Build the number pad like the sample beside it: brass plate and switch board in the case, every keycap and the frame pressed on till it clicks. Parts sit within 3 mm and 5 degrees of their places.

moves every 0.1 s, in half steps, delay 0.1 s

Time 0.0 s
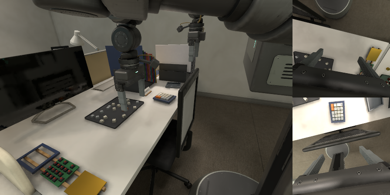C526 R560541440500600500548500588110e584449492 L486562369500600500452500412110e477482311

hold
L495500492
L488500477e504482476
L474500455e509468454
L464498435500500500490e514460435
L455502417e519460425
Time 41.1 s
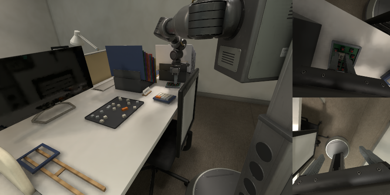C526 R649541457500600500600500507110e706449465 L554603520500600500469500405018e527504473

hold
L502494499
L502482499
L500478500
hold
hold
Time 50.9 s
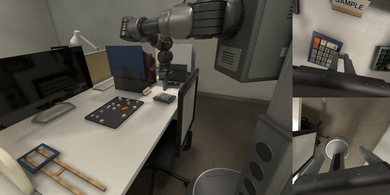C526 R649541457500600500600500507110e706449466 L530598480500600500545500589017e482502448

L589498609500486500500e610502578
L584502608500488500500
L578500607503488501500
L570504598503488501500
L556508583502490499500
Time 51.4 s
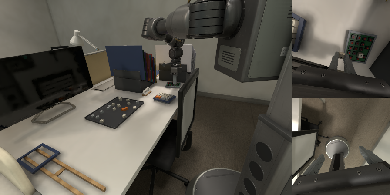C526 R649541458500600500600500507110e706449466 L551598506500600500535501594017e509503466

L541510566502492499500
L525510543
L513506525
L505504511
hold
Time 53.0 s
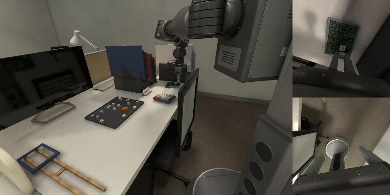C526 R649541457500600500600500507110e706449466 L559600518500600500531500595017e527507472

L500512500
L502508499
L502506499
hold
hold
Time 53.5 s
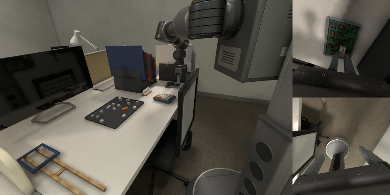C526 R649541457500600500600500507110e706449466 L559603518500600500531500595017e527508472

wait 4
L500498500500498500505
hold
hold
hold
L499494498
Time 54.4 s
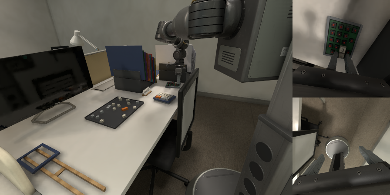C526 R649541457500600500600500507110e706449466 L559603518500600500530500595022e527508472

L499484498
L500480500
L500486500
hold
hold
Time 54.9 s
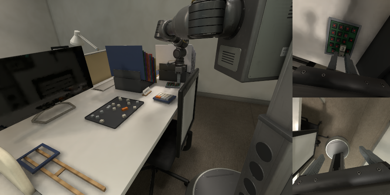C526 R649541457500600500600500507110e706449466 L559600518500600500530500595022e527507472

hold
L500500500500500500485
hold
hold
hold
hold
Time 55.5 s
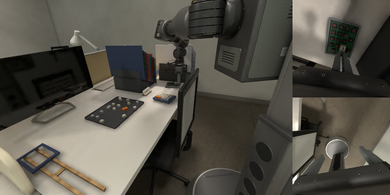C526 R649541457500600500600500507110e706449466 L559600518500600500530500595005e527507472

hold
L500504500
L500514500
L500520500
L500522500
L500524500
hold
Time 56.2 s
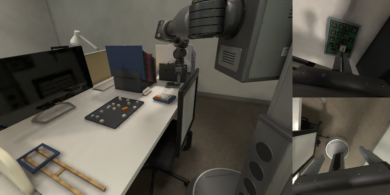C526 R649540457500600500600500507110e706449466 L559601518500600501530499595005e527508472

hold
L499528498
L499532498
hold
hold
hold
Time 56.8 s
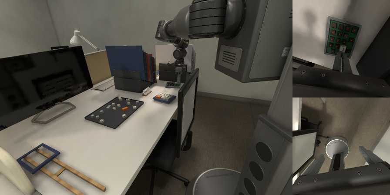C526 R649541457500600500600500507110e706449466 L559601518500600501530499595005e528508472

L499506498
L498486497
L488478484497490499500
L473474468500476500538e448478488
L450482439500458500500e416478475
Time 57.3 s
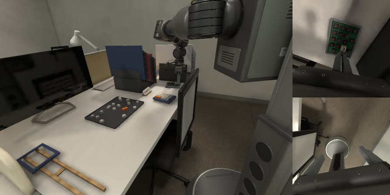C526 R649541458500600500600500507110e706449466 L558599517500600500526500597005e525506472

L434492421500444500500e396482461
L421500408500434500500e383500448
L413502403500428500500e381506438
L408500402499424498500e386508430
L406498403499424498500e395490426
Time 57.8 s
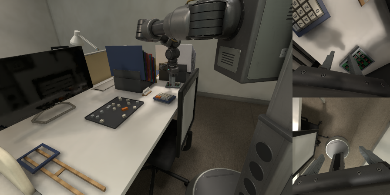C526 R649541458500600500600500507110e706449465 L540597496500600501476499597043e501504462

L405500404500424500500e401488421
L404502407500424500500e405490413
L402502408497424499500
L400498412499424498500
L398502413500426500500
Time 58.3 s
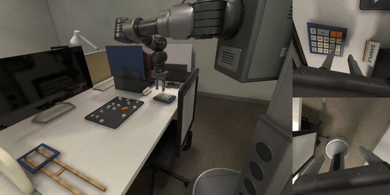C526 R649541458500600500600500507110e706449465 L516597473500600500422500562043e476502442

L398500415500426500500
L394500418498424501500
L392500419497424499500
L392500421500426500500
L390502422500426500500
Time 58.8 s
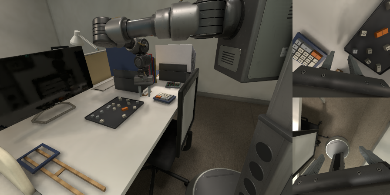C526 R649541457500600500600500507110e706449465 L491597453500600500400500503043e459503413

L394504429500430500500
L402508438500436500500
L419512449500446500500
L436516462500458500500
L459516476498472501500
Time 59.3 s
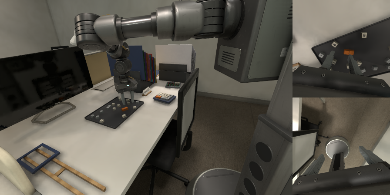C526 R649541457500600500600500507110e706449465 L467599438500600500413501451043e453502387

L475512487498484501500
L490506495
L496502498501498502500
hold
hold
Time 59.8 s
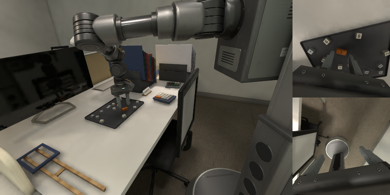C526 R649541457500600500600500507110e706449465 L462601435500600500418500442043e453501384

hold
L501508502
L501516502
L500524500
L499526498
L499522498
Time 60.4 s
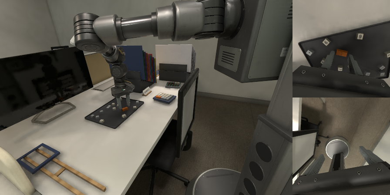C526 R649541457500600500600500507110e706449465 L463604436499600500418500442043e453502385

L500514500
hold
hold
L500500500
L500500500500500500491
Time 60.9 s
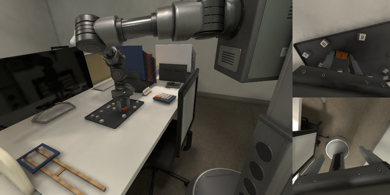C526 R649541457500600500600500507110e706449465 L463607436499600500418500442043e453503386

hold
hold
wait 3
L502482499
L504464502
L518452510500504500500
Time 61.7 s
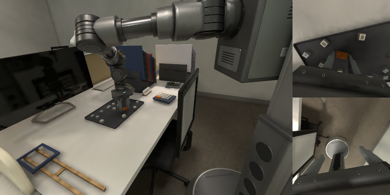C526 R649541457500600500600500507110e706449465 L463606436499600500418500442037e453503386

L536454524500508500500
L564468542499514498500
L585484560499520498500e507500578
L601496571500526500500
L608498579500528500500
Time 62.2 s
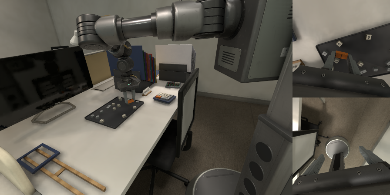C526 R649541457500600500600500507110e706449466 L474597443500600500414500450037e454502392

L612500581500528500500
L610498585500528500500
L606500587500528500500
L606500590500528500500e564504625
L604500591500528500500e573502620
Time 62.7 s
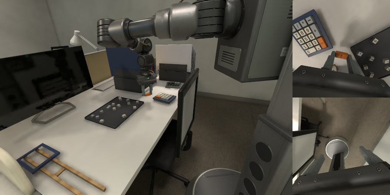C526 R649541457500600500600500507110e706449466 L500597463500600500404500471037e463504422

L601498593500528500500e580500613
L600498596500528500500e586504604
L598498597500528500500e595502599
L596500598502528499500e599504591
L593500600502528499500e603500582
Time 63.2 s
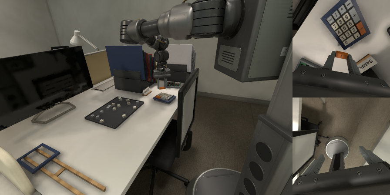C526 R649541457500600500600500507110e706449466 L525597486499600500400499495037e483505449

L590500602502528499500e613498578
L588498603500528500500e622486570
L584500601500526500500e630484565
L574504593503524501500e624490552
L561504579503520501500e610504537
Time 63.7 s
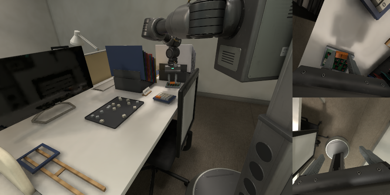C526 R649541457500600500600500507110e706449466 L547598510500600499402500518037e512503468

L544508560502514499500e589514525
L527510540500510500500e567512512
L513506525e541506505
L506504510
L502502503
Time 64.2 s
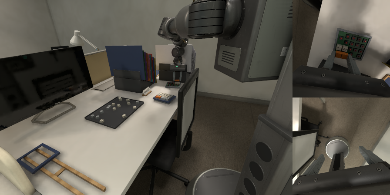C526 R649541458500600500600500507110e706449466 L558599524500600500405500530037e533505474

hold
hold
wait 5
L501502497
L501508497
L501514497
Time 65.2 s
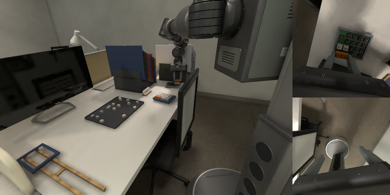C526 R649541457500600500600500507110e706449466 L558599524500600500405500530037e534505474

L500516500
L500514500
L500510500
hold
hold
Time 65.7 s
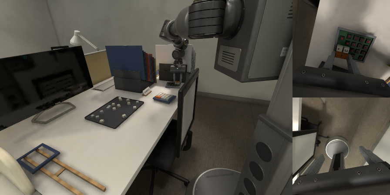C526 R649541457500600500600500507110e706449466 L558603524500600500405500530037e534508474

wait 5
L500500500500502500505
hold
hold
hold
L502492499
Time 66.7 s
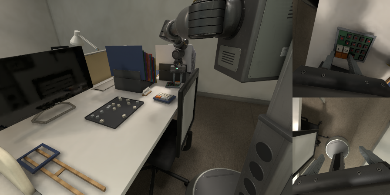C526 R649541457500600500600500507110e706449466 L558603524500600500405500531042e534508474

L502482499
L500478500
hold
hold
hold
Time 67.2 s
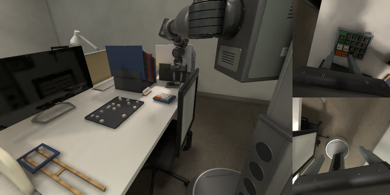C526 R649541457500600500600500507110e706449466 L558600524500600500405500531042e533506474

hold
hold
L499500498500500500466
hold
hold
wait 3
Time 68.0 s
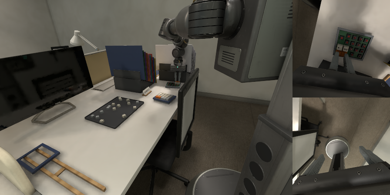C526 R649541457500600500600500507110e706449466 L558600524500600500405500531009e533506474

L500506500
L500518500
L502526499
L502530499
L500534500
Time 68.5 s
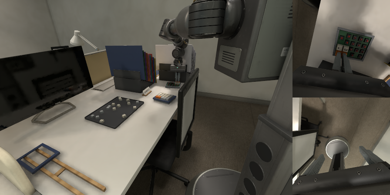C526 R649541457500600500600500507110e706449466 L558601524500600500405500530006e534507474

hold
hold
hold
L502508499
L500486496
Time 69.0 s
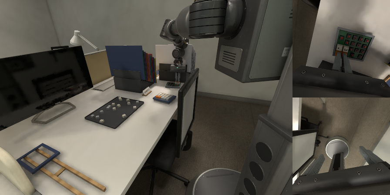C526 R649541457500600500600500507110e706449466 L558601524499600500405499530006e535507474

L495478477499496498500
L486474455502492499518
L475482419502488499500e401478477
L462490394500486500500
L450498378500482500500
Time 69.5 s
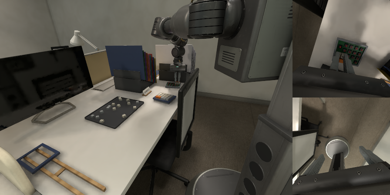C526 R649541457500600500600500507110e706449465 L555597513500600501403500525021e522503471

L438502371499480498500
L428502370499478498500
L419500374497480499500e385500426
L408500383498480501500e394496420
L395500393498480501500e392494407
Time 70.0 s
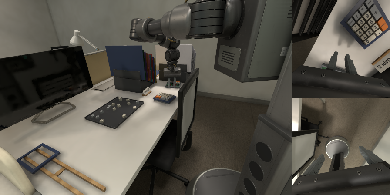C526 R649541457500600500600500507110e706449466 L538597483500600501400500509024e493504457

L383500408498478501500e393496393
L375502420497478499500e402498384
L366502437499480498500e413490380
L362502452500480500500
L358498473500480500500
